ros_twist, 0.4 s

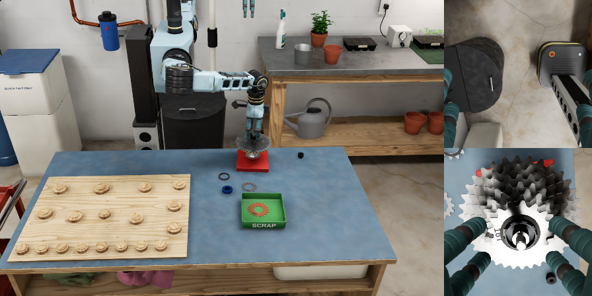R 386 -360 157, 0 0 -100, 17 99 0, 54, tips 19 -35 131, 19 35 131, -19 35 131, -19 -35 131. L 383 422 397, 0 0 -100, 0 -100 0, 112, tips 19 66 131, 19 -66 131, -19 -66 131, -19 66 131. Base. Camera 277 -1733 1031, -1 82 -57, 100 1 0

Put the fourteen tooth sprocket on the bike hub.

right_twist: {linear: {x: -0.023, y: -0.172, z: 0.031}, angular: {x: 0.00, y: 0.00, z: -0.23}}
right_gripper: {position: 0.054}
right_thumb: {thumb_x: 0.000, thumb_y: 0.000, thumb_z: 0.000}
right_index: {index_x: 0.000, index_y: 0.000, index_z: 0.000}
right_middle: {middle_x: 0.000, middle_y: 0.000, middle_z: 0.000}
right_ring: {ring_x: 0.000, ring_y: 0.000, ring_z: 0.000}
left_twist: {linear: {x: 0.000, y: 0.000, z: 0.000}, angular: {x: 0.00, y: 0.00, z: 0.00}}
left_gripper: {position: 0.112}
left_thumb: {thumb_x: 0.000, thumb_y: 0.000, thumb_z: 0.000}
left_index: {index_x: 0.000, index_y: 0.000, index_z: 0.000}
left_middle: {middle_x: 0.000, middle_y: 0.000, middle_z: 0.000}
left_ring: {ring_x: 0.000, ring_y: 0.000, ring_z: 0.000}
cmd_vel: {linear: {x: 0.000, y: 0.000}, angular: {z: 0.000}}
